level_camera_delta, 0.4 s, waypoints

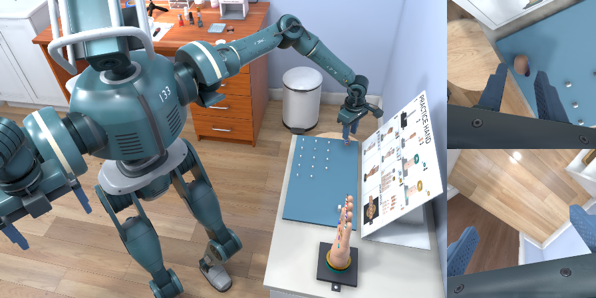R -366 546 389, 0 100 0, 81 0 59, 110. L 368 971 1016, 0 100 0, -79 0 -61, 34. Base. Camera 1036, -7 70 71, 99 10 0

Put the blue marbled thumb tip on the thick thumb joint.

R500500500 L498537501500499500500 B500500500
